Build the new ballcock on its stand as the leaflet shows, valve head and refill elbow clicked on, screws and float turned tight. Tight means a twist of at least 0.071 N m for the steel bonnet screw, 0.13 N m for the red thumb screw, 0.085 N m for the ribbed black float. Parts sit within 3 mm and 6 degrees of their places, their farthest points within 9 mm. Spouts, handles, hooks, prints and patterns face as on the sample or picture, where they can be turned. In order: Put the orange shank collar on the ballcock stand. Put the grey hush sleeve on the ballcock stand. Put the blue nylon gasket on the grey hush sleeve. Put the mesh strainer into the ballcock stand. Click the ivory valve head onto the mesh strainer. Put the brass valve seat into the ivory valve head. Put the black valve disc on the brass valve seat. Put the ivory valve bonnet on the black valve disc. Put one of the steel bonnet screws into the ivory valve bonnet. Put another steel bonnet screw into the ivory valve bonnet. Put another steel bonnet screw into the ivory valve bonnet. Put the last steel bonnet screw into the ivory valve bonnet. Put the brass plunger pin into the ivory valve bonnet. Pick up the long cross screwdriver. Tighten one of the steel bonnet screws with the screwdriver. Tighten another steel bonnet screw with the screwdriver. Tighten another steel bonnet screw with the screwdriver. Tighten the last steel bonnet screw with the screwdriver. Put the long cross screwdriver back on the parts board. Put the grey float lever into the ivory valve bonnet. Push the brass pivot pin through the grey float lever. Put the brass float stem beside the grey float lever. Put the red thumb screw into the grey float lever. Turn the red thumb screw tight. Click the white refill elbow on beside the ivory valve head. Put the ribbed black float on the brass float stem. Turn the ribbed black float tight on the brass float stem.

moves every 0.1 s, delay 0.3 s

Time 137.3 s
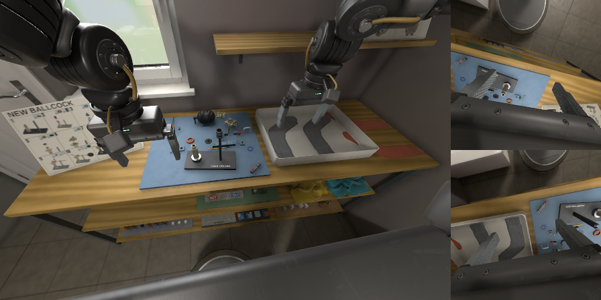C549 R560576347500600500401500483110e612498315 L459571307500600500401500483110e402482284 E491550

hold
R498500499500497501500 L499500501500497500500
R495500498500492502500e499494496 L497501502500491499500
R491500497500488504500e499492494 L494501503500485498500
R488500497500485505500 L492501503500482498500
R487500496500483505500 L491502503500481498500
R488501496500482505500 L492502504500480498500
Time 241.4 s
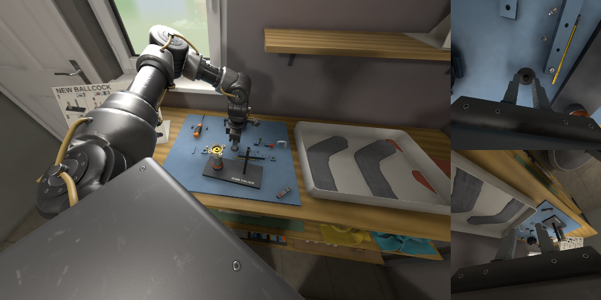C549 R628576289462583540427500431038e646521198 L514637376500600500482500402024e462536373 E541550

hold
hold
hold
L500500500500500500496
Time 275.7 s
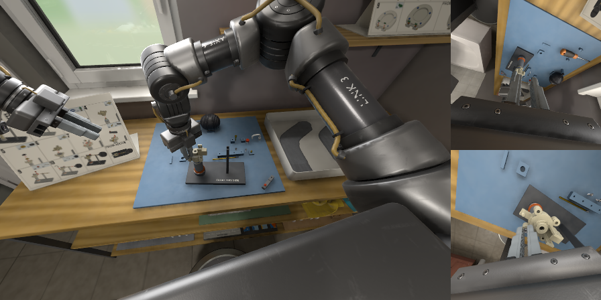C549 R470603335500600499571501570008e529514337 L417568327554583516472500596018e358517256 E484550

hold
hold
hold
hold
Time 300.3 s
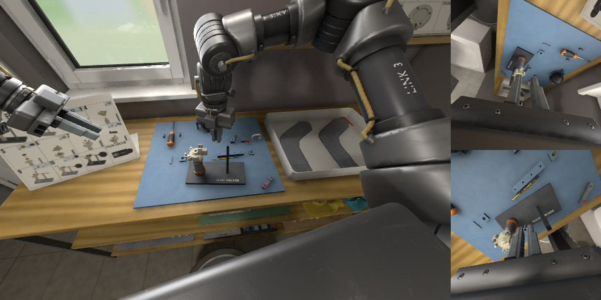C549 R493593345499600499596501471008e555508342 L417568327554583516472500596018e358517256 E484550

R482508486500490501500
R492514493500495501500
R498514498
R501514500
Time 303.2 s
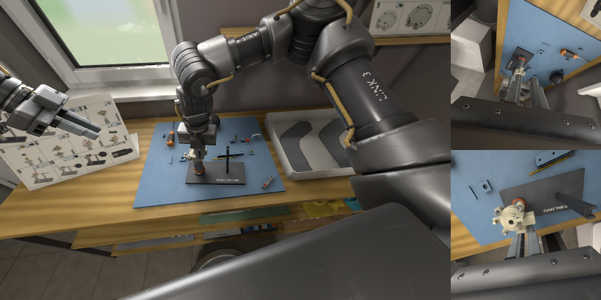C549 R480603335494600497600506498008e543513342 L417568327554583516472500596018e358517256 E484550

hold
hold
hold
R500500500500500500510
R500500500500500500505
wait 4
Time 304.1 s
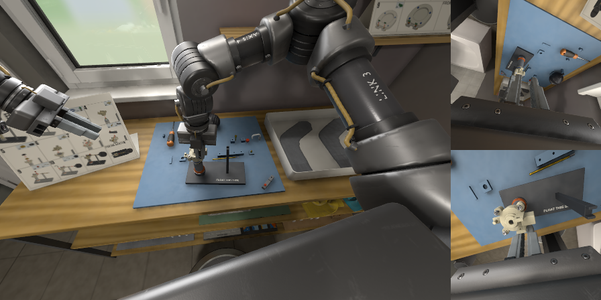C549 R480603335494600497600506498008e543513342 L417568327554583516472500596018e358517256 E484550

R500492500500500500503
R501484500
R501477500
R503477501500499500500
R515482509500494500500
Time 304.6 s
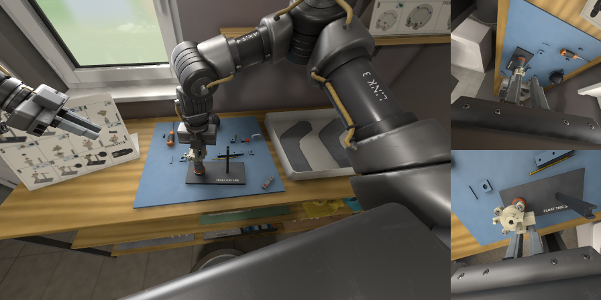C549 R480602334494600497600506498013e543513342 L417568327554583516472500596018e358517255 E484550

R530488519501488500500
R543497527501483500500
R548503530502481499500
R549511530502480499500e540502503
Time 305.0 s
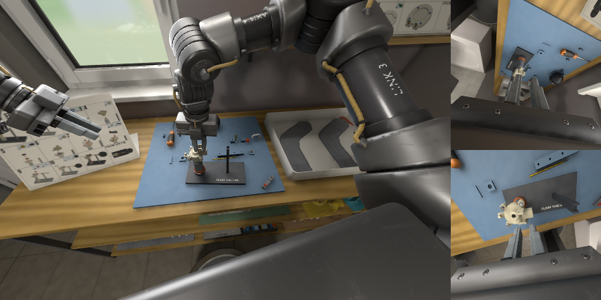C549 R483593336494600497600506502016e547507340 L417568327554583516472500596018e358517256 E484550

R547517529502480499500e536504502
R544524528501480499500
R541530526501480499500
R539536524501480499500
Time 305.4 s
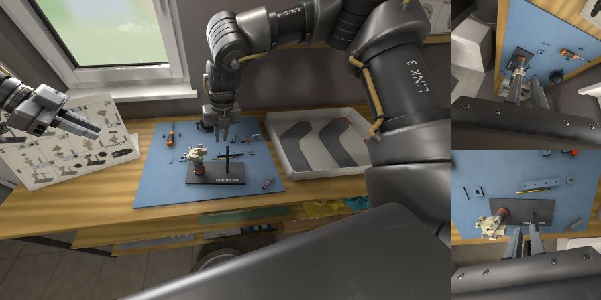C549 R501594348495600498596505527016e563507342 L417568327554583516472500596018e357517255 E484550

R537540523502480499500
R534542521502480499500
R531543519502481498500
R526539517501483498500e513530507
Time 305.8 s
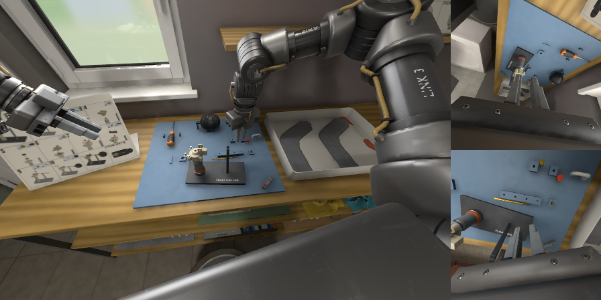C549 R520608360497600498583504556016e577516345 L417568327554583516472500596018e357517255 E484550

R521532513501486499500
R513519507501491500500
hold
R500500500
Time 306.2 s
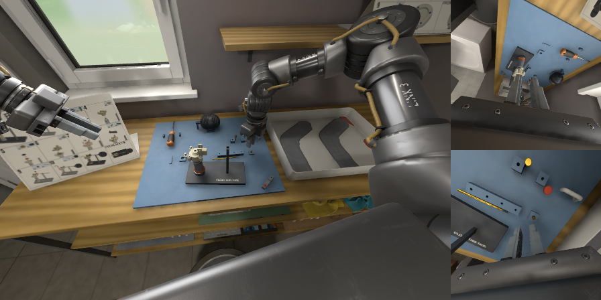C549 R531623367499600499567501574016e581525347 L417568327554583516472500596018e358517256 E484550

hold
hold
hold
hold
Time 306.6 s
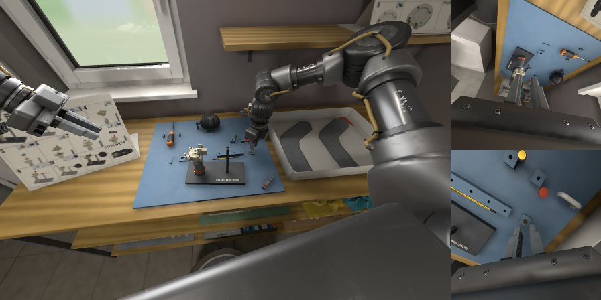C549 R534628369499600500561500579016e584528348 L417568327554583516472500596018e357517256 E484550

hold
hold
hold
R497507502
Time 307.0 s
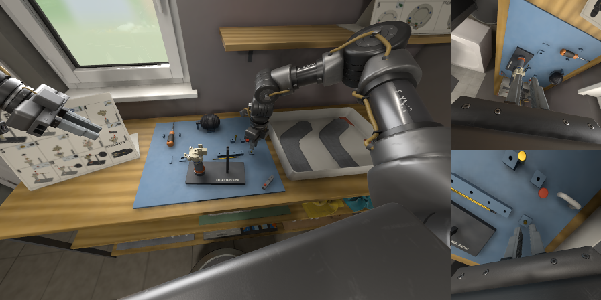C549 R534628369499600500561500579016e583528347 L417568327554583516472500596018e357517255 E484550

R495515503
R496518503
R498516502
R499511500
R500508499
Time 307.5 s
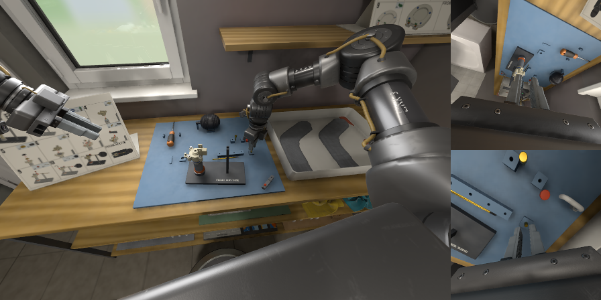C549 R533632370499600500561500579016e581532349 L417568327554583516472500596018e358517256 E484550

R500504500
hold
hold
hold
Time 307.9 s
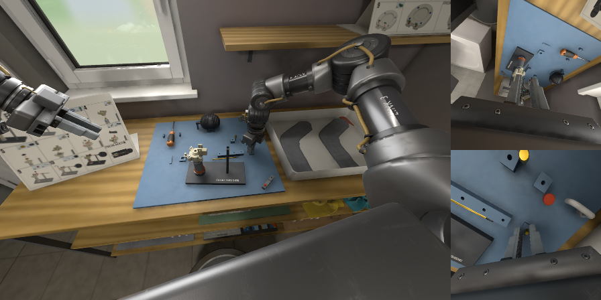C549 R533636370499600500561500579016e581534349 L417568327554583516472500596018e358517256 E484550

R501500500500500500496
hold
hold
hold
R500500499500500500497
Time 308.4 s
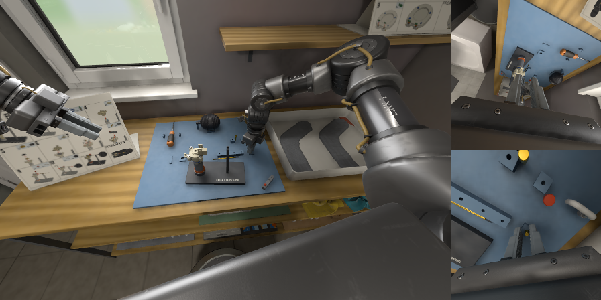C549 R533637370499600500561500579016e581534349 L417568327554583516472500596018e358517256 E484550

hold
R500500500500500500497
hold
hold
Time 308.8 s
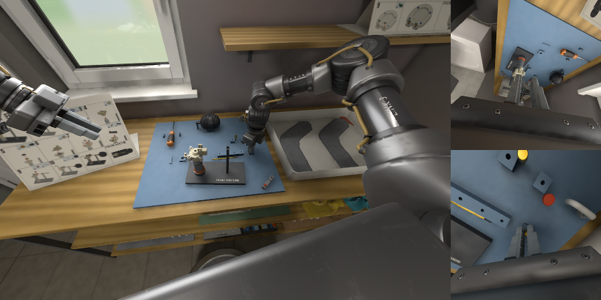C549 R533637370499600500561500579008e581534349 L417568327554583516472500596018e358517256 E484550

hold
hold
hold
R500489500
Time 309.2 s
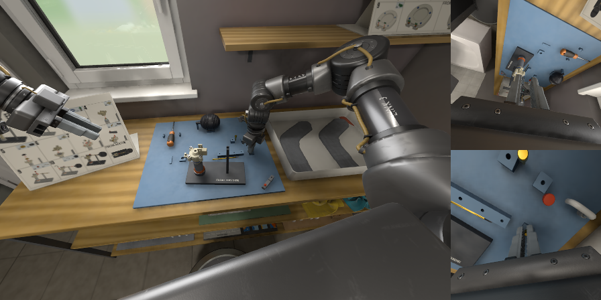C549 R533637370499600500561500579006e581534349 L417568327554583516472500596018e358517256 E484550

R498479501
R489475507500499500500
R479479513499497500500
R465482519499494500500
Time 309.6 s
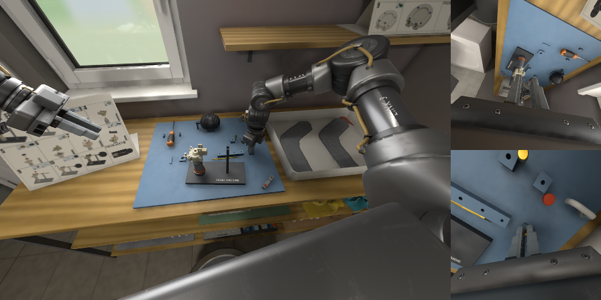C549 R533636370500600500561500579006e581534349 L417568327554583516472500596018e358517255 E484550

R457484518499493500500
R451483511500493500500
R450482504500493500500
R450481495500493500500e454489494
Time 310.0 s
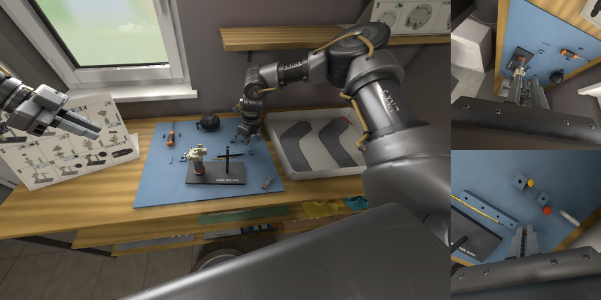C549 R525627375499600499558501581007e573529349 L417568327554583516472500596018e357517256 E484550

R451481489500493501500e458488492
R453480483500493501500
R457480478500493501500
R460479471499493500500
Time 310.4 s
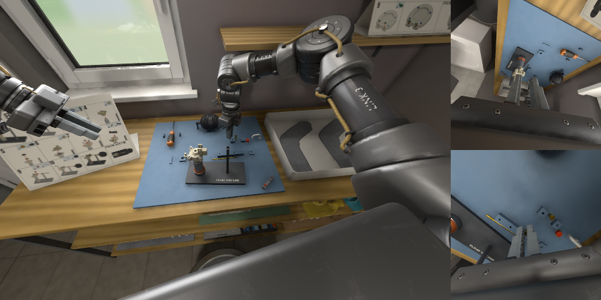C549 R504619377499600498549502587007e554526348 L417568327554583516472500596018e358517256 E484550

R464478467499493500500
R470478462499494501500
R476477459500494501500
R484477456500493501500
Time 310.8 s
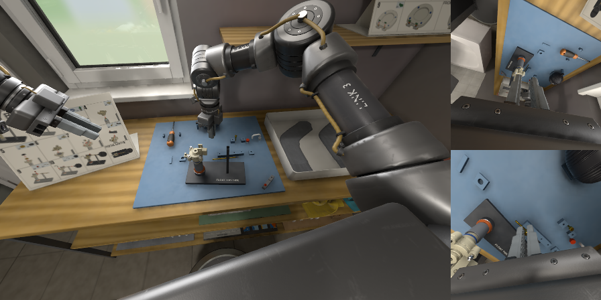C549 R484610366499600498539503592007e537519343 L417568327554583516472500596018e358517255 E484550

R490479458499493501500
R496488467499495500500
R499498480499497500500
R500503490
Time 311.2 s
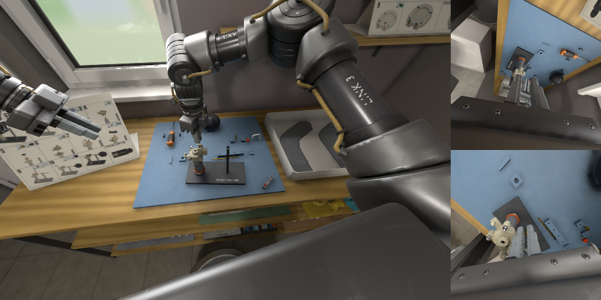C549 R476602351498600498531503595007e535513340 L417568327554583516472500596018e358517256 E484550

R500502497
hold
hold
hold
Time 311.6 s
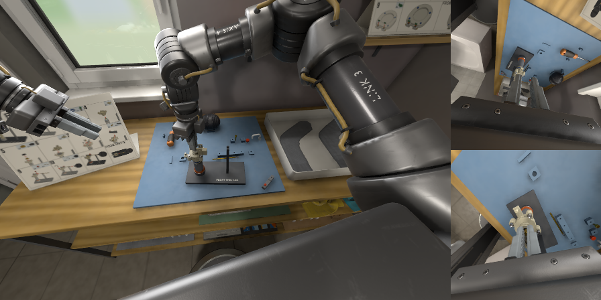C549 R474599341498600497526504596007e535511339 L417568327554583516472500596018e358517256 E484550

hold
hold
hold
R500501499501500499500
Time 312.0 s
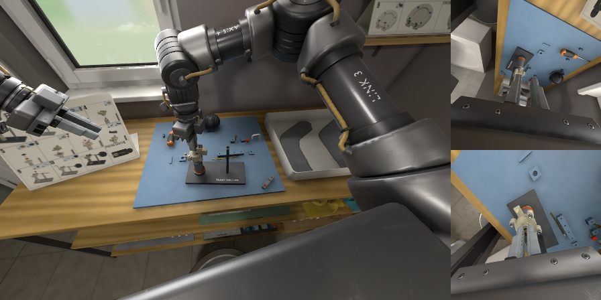C549 R474599341498600496526504596007e535511339 L417568327554583516472500596018e358517256 E484550

hold
R500501499
R500502500
R500504500
R500505500
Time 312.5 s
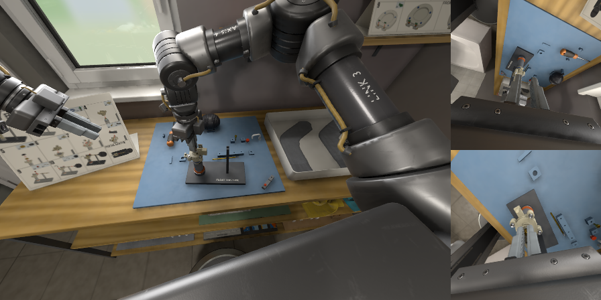C549 R474599341499600497526503596007e534511338 L417568327554583516472500596018e358517256 E484550

R500499500
hold
hold
hold
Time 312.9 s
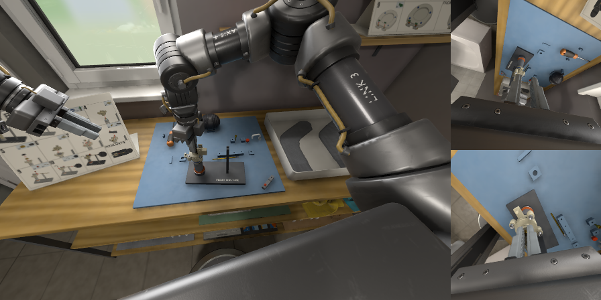C549 R474601341499600497526503596007e534512339 L417568327554583516472500596018e358517255 E484550

R501500500
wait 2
R500499500
R500498500
hold
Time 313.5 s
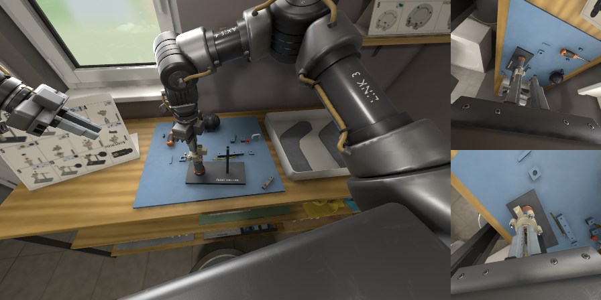C549 R474600341499600497526503596007e534511338 L417568327554583516472500596018e358517255 E484550

R500500500
R500502500
R500504500
R500505500
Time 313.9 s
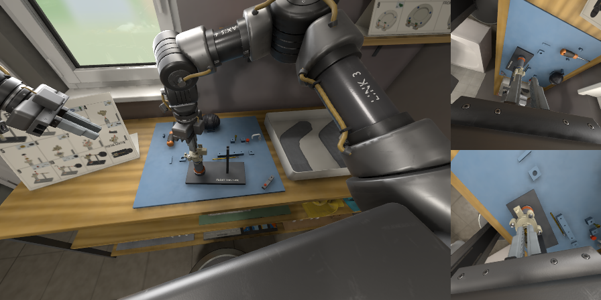C549 R474600341499600497526503596007e534511338 L417568327554583516472500596018e358517256 E484550

R501505500
R501503500
R500500500
hold
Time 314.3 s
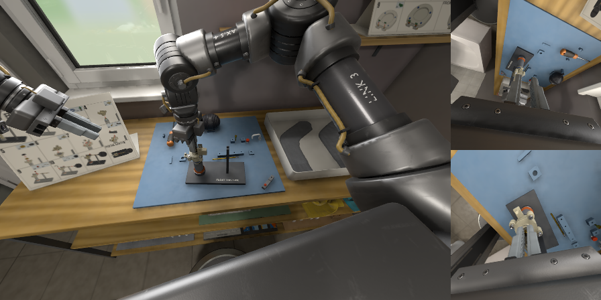C549 R474601341499600497526503596007e534512339 L417568327554583516472500596018e358517256 E484550

hold
hold
hold
hold
R501500500500500500505
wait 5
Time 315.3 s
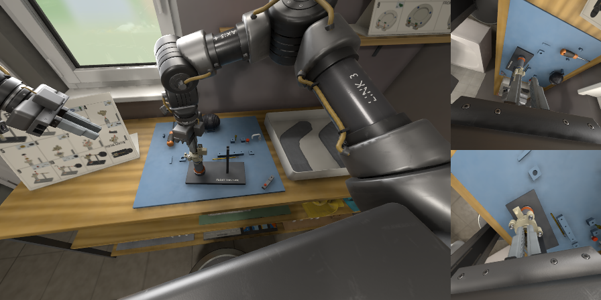C549 R474601341499600497526503596011e534512339 L417568327554583516472500596018e358517256 E484550

R500485500 L502504508503504503524
R501471500499501500500 L505508516506508505500
R504471502499506501500 L507511523508512507500
R509482504499512503500 L508512526509514509500
R512491506499517503500 L508514529509515510500
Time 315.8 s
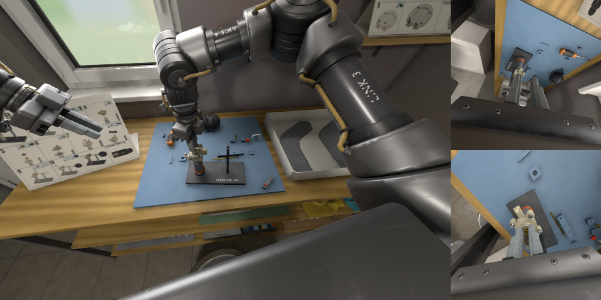C549 R474597341499600497527503596012e534511339 L418569329553584516475497597018e358517257 E484550

R514495507498519503500 L508515529509515510500
R513496507497520503500 L508515528508515509500
R513496505497519503500 L507515527508515509500
R513496505497519503500 L507516527508515510500
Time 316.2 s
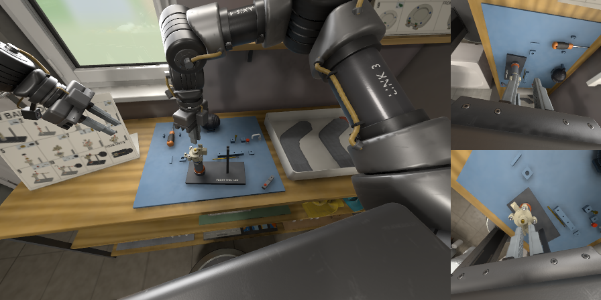C549 R479590343494600496547506588012e543508339 L421575341544588517500482598042e367514270 E484550

R514496506497519503500 L507516526508515510500
R514496506497520503500 L507517526507516509500e525496523
R514496506497520503500 L507517526507516509500
R513496506496519503500 L506518525507516510500
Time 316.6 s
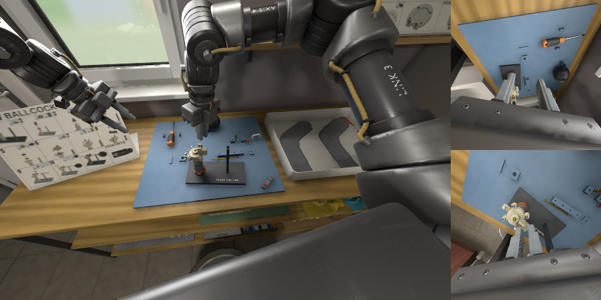C549 R484589346488599494569513572012e553510342 L424582353536592517524473593042e376513281 E484550

R513496506495519503500 L506519525506516510500
R513496506495519503500 L506519525506516510500
R514496506495519503500 L507519525505516510500
R514496506495519502500 L507521523505516510500
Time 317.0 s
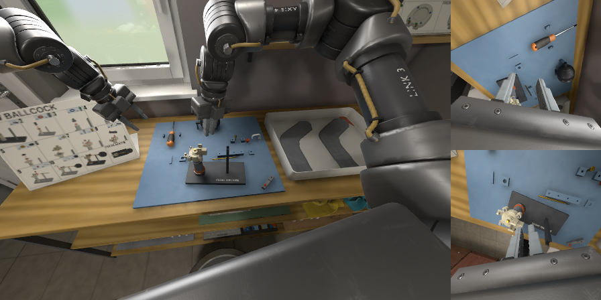C549 R489587348483598493583518552012e560512344 L426589362529594518546470584042e384513288 E484550

R513495506495519502500 L506522523505516510500
R513495506494519502500e522503499 L505522522504517510500
R513496506494519503500e522505499 L505523522504517510500
R513496506494519503500e522505499 L505524521503517510500e528521517
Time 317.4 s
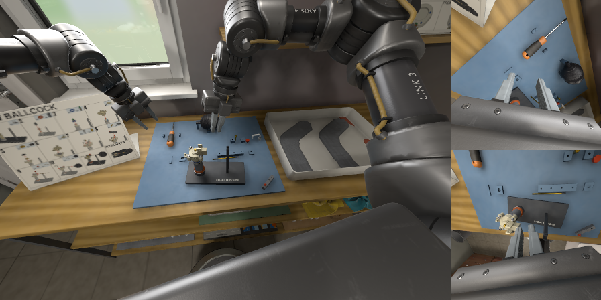C549 R495585351476597491594525522012e572515345 L429598373518596519570474566042e399516299 E484550

R514496506493518502500 L505524520503516510500e525527517
R513495506493518502500 L505525518503516510500e526527516
R513496506493518502500 L503527517502517510500e528527514
R513496505493518502500 L503528515502517510500e529528513
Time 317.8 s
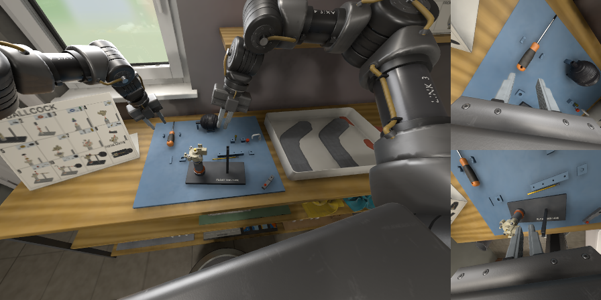C549 R500584353471595490596529497012e579517345 L430607381511598519586481548042e409521306 E484550

R514496506492518502500 L503528514501517510500e528531511
R513496506492518502500 L502528512501514508500e525533509
R513496506492518502500 L501527509501510506500e522533505
R513495506491518502500 L500518505
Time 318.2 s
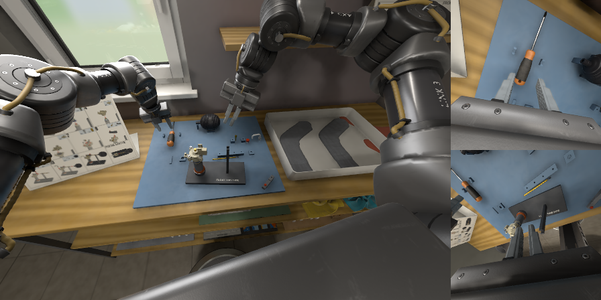C549 R505582356465593489590530470012e587519344 L432618388502598521596493525042e420533312 E484550

R513495506491518501500 L500507502500502502500
R513495506491518501500
R513495505491517502500e516499493 L500500499500500500500
R514496506490517502500e517497492
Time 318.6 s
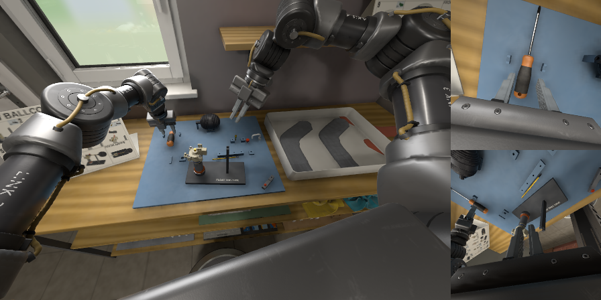C549 R511580358459590487578527444012e595522342 L432627391497598521599500514042e429545314 E484550

R513495506490517501500
R513496506490517501500
R513496506490517501500
R514496506490517502500
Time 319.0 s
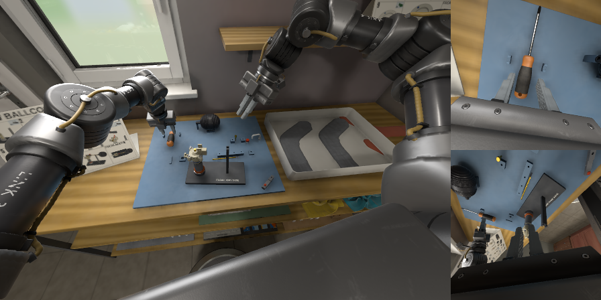C549 R517578361454587485559518421012e603523340 L432627391497598521599500513042e430546315 E484550

R513495506490516501500 L500499500
R511496505491514501500 L500499500
R508496503492510501500
R504498502495506501500
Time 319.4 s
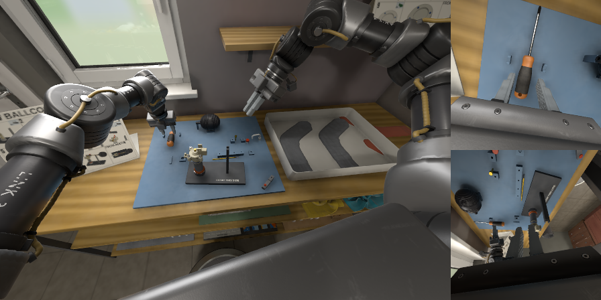C549 R523577364448584485537506407012e608526337 L432627391497598521599500513042e430545315 E484550

hold
hold
R500500499
hold
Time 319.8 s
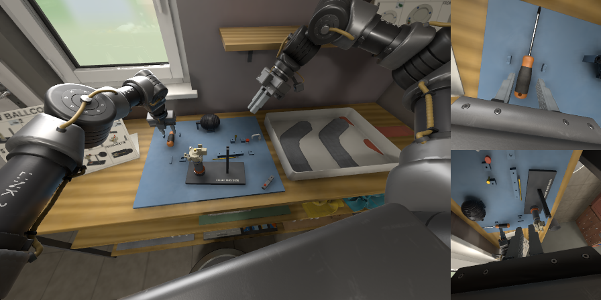C549 R525576365446582484528499404012e610527337 L432627391497598521599500513042e430545315 E484550

L500505501
L500515502
L499522504
L498522505
L499518504
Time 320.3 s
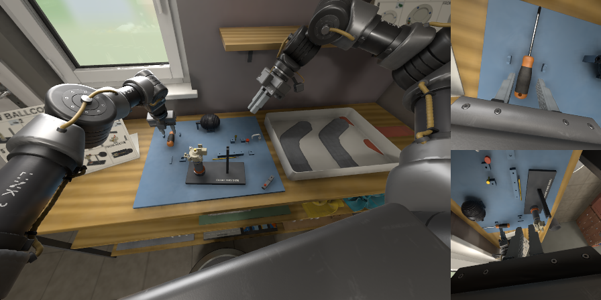C549 R525576365446582484528499404012e611527337 L432628391497598521599500513042e430546315 E484550

L500513502
L500508502
hold
L500501500
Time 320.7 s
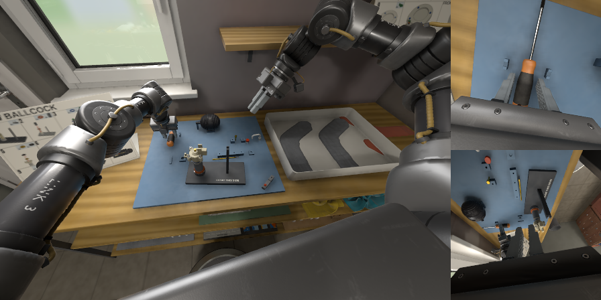C549 R525576365446582484528499404012e611527336 L432636393497598521599500513042e436555315 E484550

hold
hold
L500500500500500500460
R500500500 L500500500500500500460
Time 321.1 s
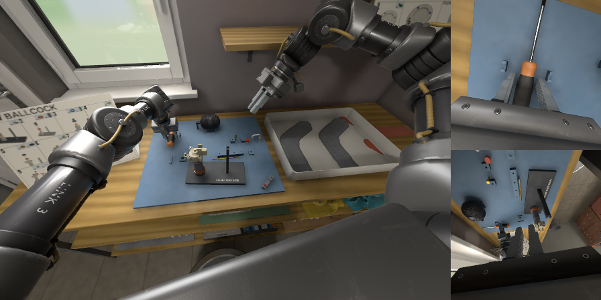C549 R525576365446582484528499404012e611527337 L432638393497598521599500513042e437558315 E484550

L500500500500500500460
hold
hold
hold
